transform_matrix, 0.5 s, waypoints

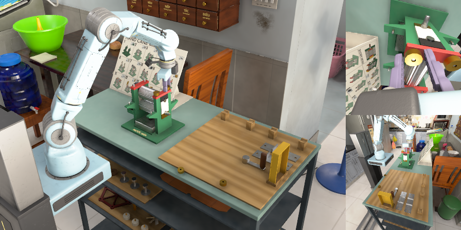R 538 -105 212, 0 0 -100, -92 -39 0, 32. Base. Camera -562 -1096 955, 64 57 -52, 65 -76 -3
matrix: 0.394 -0.919 0.002 0.538 -0.919 -0.394 0.002 -0.105 -0.001 -0.002 -1.000 0.212; gripper: 0.032
base: 0.000 0.000 0.000

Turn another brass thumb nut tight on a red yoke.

matrix: 0.992 -0.128 0.000 0.526 -0.128 -0.992 0.002 -0.098 0.000 -0.002 -1.000 0.211
